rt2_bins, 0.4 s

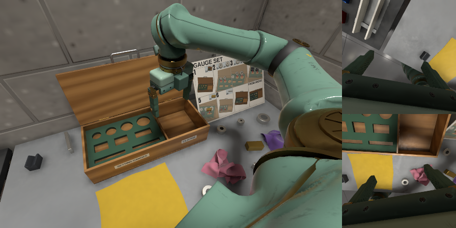R 382 -304 284, 0 1 -100, -3 -100 -1, 110. L 378 300 280, -1 0 -100, 0 -100 0, 110. Base. Head -42 45. Camera 109 -55 608, 52 -47 -71, -67 -74 0

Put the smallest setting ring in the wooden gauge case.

0 121 99 113 128 128 123 93 128 128 128 128 128 128 0 128 128 128 128 128
